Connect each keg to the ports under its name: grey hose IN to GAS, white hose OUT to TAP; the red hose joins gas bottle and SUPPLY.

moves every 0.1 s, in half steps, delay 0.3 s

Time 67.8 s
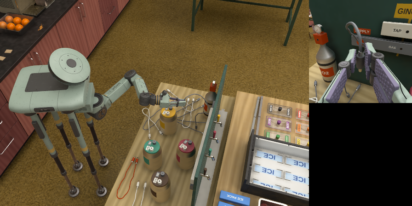C548 R534865574599514499500498400016e447886655

B504486500
B506478500
B507471500
B508467500
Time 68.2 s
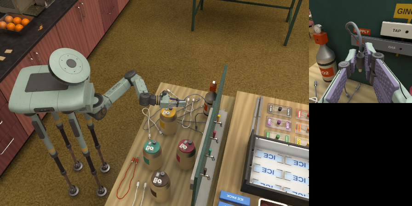C548 R535865571599514499500498400016e448886652

B509464500
B510462500
B510461500
B509463500
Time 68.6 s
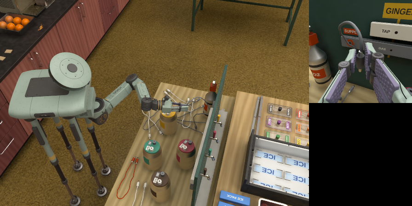C548 R539865559599514499500498400016e452886639

B508466500
B507472500
B506478500
R499500502500502500500 B504485500
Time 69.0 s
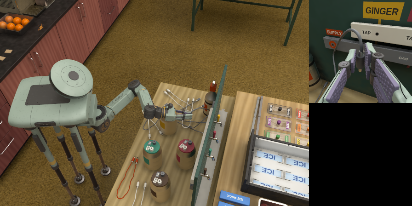C548 R544865542599514500500498400016e457886622

B502492500
hold
hold
hold
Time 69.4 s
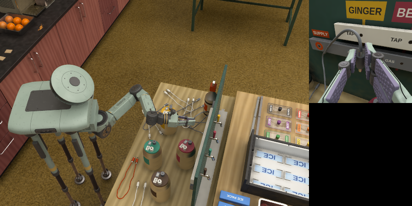C548 R546865534599514499499498400016e459886615

hold
hold
R495520519496506499500
R487542540494514498500
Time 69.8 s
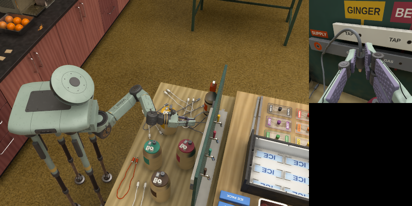C548 R546865534599514499499498400016e458886616

R480562559493524497500
R477568555492530499500e393596568
R482556502498536499500
R492534437504538500500
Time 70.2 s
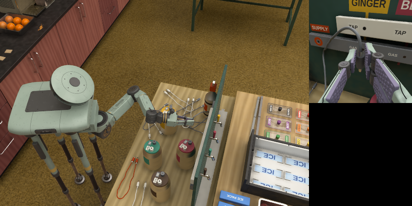C548 R544873541599513489490494401016e448899625

R497526411510530502500e527492487
R497522418513520501500e538478480
R496516437509510499500
R497512456504504500500
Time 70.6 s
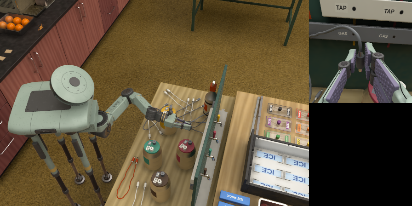C548 R541883533592513464465496407016e442906628

R499508480
hold
hold
hold
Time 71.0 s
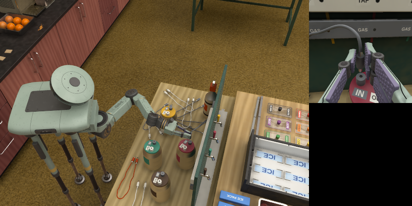C548 R541886523591515461460500408016e448905624

hold
R502504501
R502510501
R503516499
R502520501
R500520500
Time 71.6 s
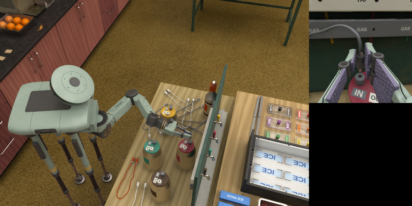C548 R541886523591515461460500408016e448906624

R500516500
R500512500
R500510500
hold
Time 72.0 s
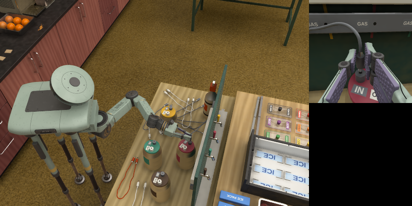C548 R541890523591515461460500408016e448910624

R500504500500500500500
hold
hold
R500506500501500503500e499490504
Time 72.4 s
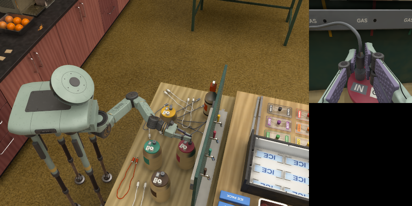C548 R541891523591514461460500408016e447912624

R502510501
R503514499502500505500
R503520499
R504522500502500505500
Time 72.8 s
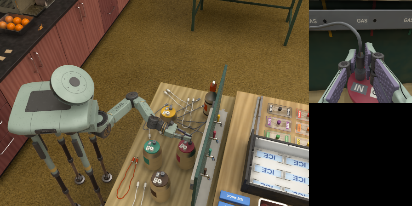C548 R541892523591514461460500408016e447911624

R504522500502500507500
R504522500
R505524498
hold
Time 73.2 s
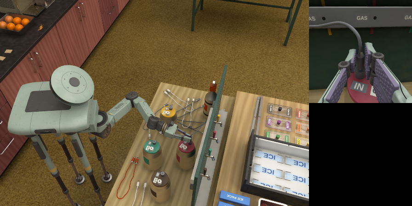C548 R541893523591514460460500408016e447912624

hold
R504526500503500510500
R505530498
R505532498505500510500
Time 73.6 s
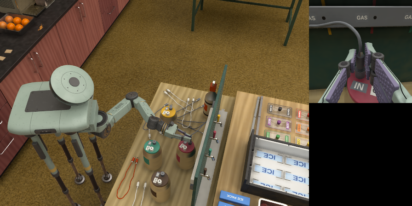C548 R541893523591514461460500408016e447912624

R505534498
hold
hold
hold
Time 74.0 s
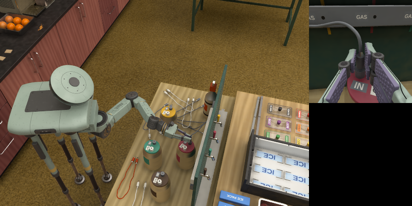C548 R541893523591515460460501408016e447911624

R505532498503498510500
R507536498504498512500
R507538498
R507540498
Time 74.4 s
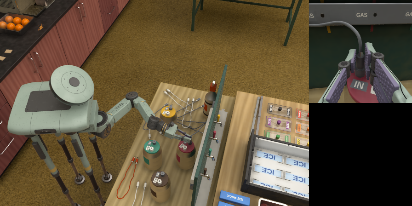C548 R542894523591516461460501408016e447912624

R508542497
hold
R508542497505500515500
Re504480501
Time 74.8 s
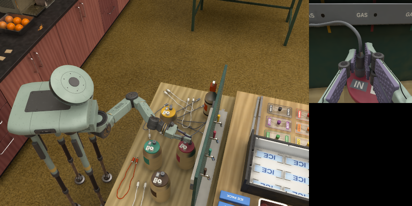C548 R541894523591516461460501408016e448913624

hold
hold
R504518500500500504500
R500500500499500497500
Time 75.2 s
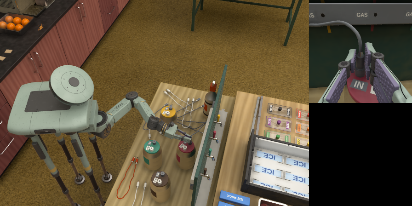C548 R542894523591516461460500408016e448911624

R500494500499500497500
hold
hold
R500498500501500498518
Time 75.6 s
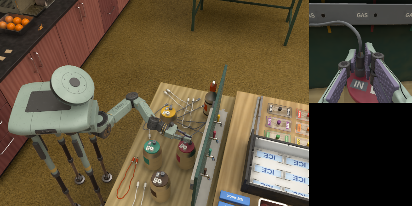C548 R541894523591515461460500408016e447913624

R500500500
R500502500500500500500
R498504499
R492500503e495496502
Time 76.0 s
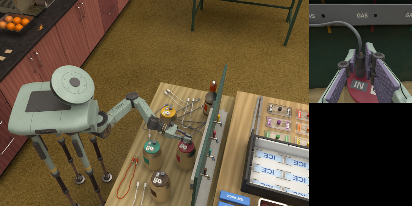C548 R541894523591515461460501408023e447913624

R485496507e485494511
R477494509e482494513
R475494510e480496514
R479494511e484498509
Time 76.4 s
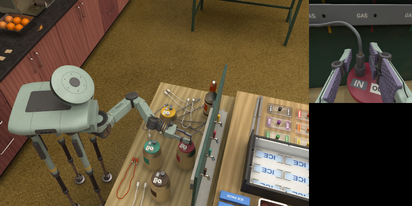C548 R540894524591515461460500408034e446912625

R483496506e486498510
R490500503
hold
hold
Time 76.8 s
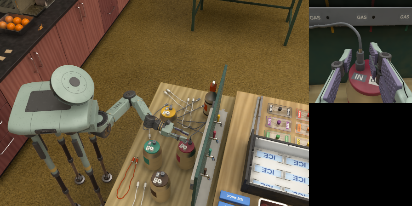C548 R535892526591515461460500408034e442911627

R480494514503504503500
R460488532509508505500
R460498560520514510500e402422548
R474516578532518512500
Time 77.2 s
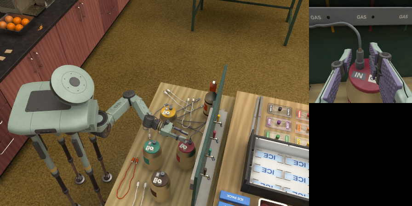C548 R533892527590516460459501409034e440910629

R502532584535518515500
R527544581536516518516
R549546574535512520500
R560544572536508524500
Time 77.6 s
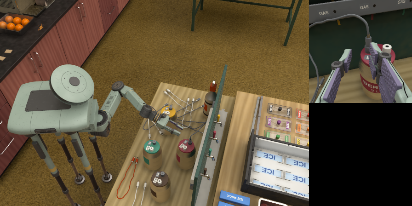C548 R528895542583533455448514416034e418889637

R564540567532506529500e551456472
R566540564530506535500e573486472
R563540560526508540500e585496468
R556540560523510545500e594498461
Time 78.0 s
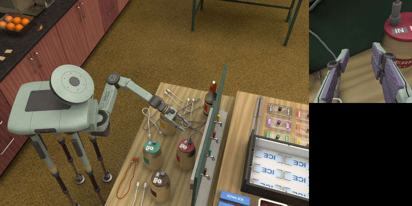C548 R540904558572557461439525424050e421871633

R541544561520516544500
R529552565516522542500
R510562568511528534500
R497570570507534526500
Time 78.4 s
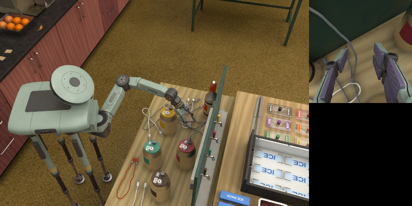C548 R552912571546582467426515434050e440872625

R490572565504534517500
R487564551501530509500
R488552536501524503500
R491536522500516500500
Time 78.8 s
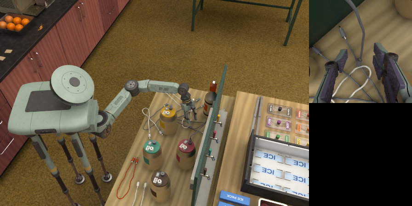C548 R552926586520591463411501454050e451881621

R496520511
hold
hold
hold
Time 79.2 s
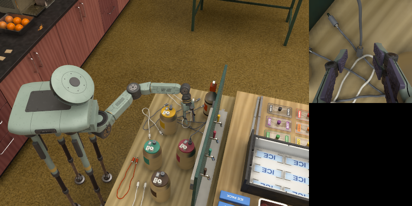C548 R550935591514591461406500466050e452887621

R503514499494510498477
R503530497487518495500
R506544490486518497500
R506546483491512496500
R505540481
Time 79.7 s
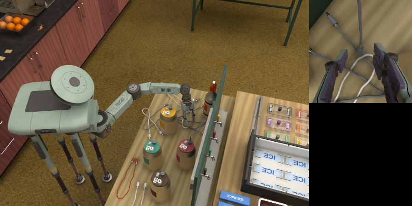C548 R550937591513590457404500471048e453891621

R505526487
R503514493
R501508496
hold
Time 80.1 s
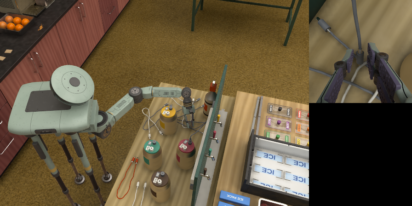C548 R552946588511587451402500478027e455897620

hold
R501500498500500500473
hold
R500500500
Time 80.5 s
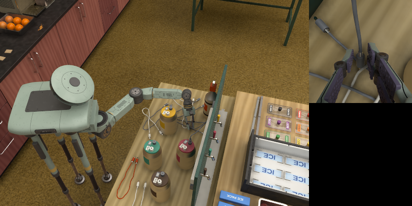C548 R552947587511587451403500478027e455897620

hold
hold
hold
hold
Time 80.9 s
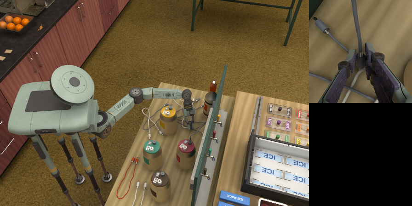C548 R552947587511587451403500478016e455897620

hold
R499488504
R496474509
R496452516502502501500
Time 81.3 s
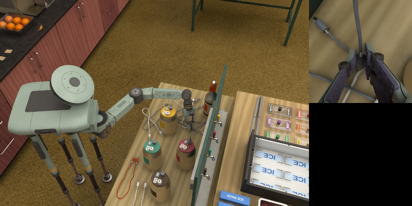C548 R552947587511587451403500478016e455897620

R495430518506506500500
R496410511517506500500
R496396500527506497500
R497388497530504494500
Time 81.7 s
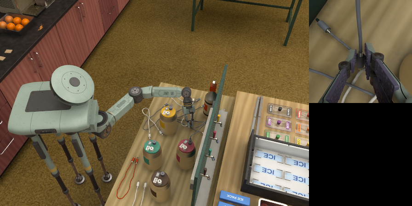C548 R551939590511587452402501479016e455892619

R497390497530502494500
R500390496528502494500
R500392494526504493500
R501388492527504491500
